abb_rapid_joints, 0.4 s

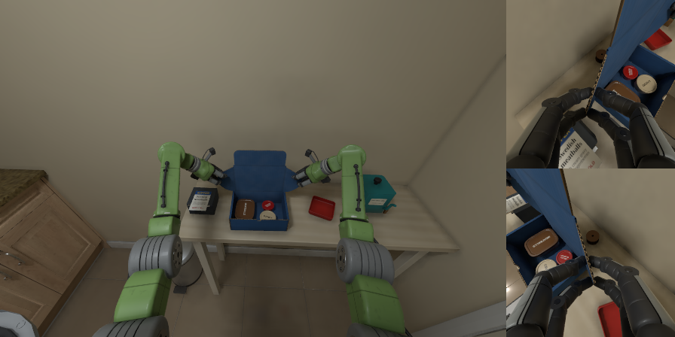R joints 10 23 53 39 70 -111 73, 709 -167 189, 41 49 -77, 77 -64 0, 0, tips 18 -11 145, 18 2 144, -18 10 146, -18 -3 145. L joints 10 22 52 42 70 -112 75, 706 166 189, 42 -49 -77, -76 -65 0, 0, tips 18 11 145, 18 -3 144, -18 -12 146, -18 2 145. Torso joints 752. Base. Camera 121 3 729, 77 3 -64, 4 -100 0
T_ROB_R: MoveAbsJ [10.2,22.6,52.6,38.5,70.0,-110.7,72.9], vmax, fine, tool0;
T_ROB_R: g_MoveTo 0.0;
T_ROB_R: Set_thumb [18.2,-11.2,145.3];
T_ROB_R: Set_index [18.4,2.3,144.2];
T_ROB_R: Set_middle [-18.4,10.2,145.7];
T_ROB_R: Set_ring [-18.4,-2.9,144.8];
T_ROB_L: MoveAbsJ [9.9,21.5,51.6,42.0,69.8,-111.6,75.0], vmax, fine, tool0;
T_ROB_L: g_MoveTo 0.0;
T_ROB_L: Set_thumb [18.3,11.4,145.1];
T_ROB_L: Set_index [18.4,-2.7,144.2];
T_ROB_L: Set_middle [-18.4,-11.9,146.1];
T_ROB_L: Set_ring [-18.4,1.8,144.5];
Set_torso [752.0];
Set_base [0.0,0.0,0.0];

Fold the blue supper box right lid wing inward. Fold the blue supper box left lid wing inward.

T_ROB_R: MoveAbsJ [5.7,6.4,62.3,50.7,56.3,-103.8,89.0], vmax, fine, tool0;
T_ROB_R: Set_thumb [18.3,9.5,134.3];
T_ROB_R: Set_index [18.4,-25.0,125.7];
T_ROB_R: Set_middle [-18.4,-22.5,126.4];
T_ROB_R: Set_ring [-18.4,26.1,124.7];
T_ROB_L: MoveAbsJ [5.4,6.1,60.4,54.1,56.2,-104.5,90.9], vmax, fine, tool0;
T_ROB_L: Set_thumb [18.4,-9.0,133.7];
T_ROB_L: Set_index [18.4,23.7,125.8];
T_ROB_L: Set_middle [-18.4,21.1,125.9];
T_ROB_L: Set_ring [-18.4,-25.8,125.4];
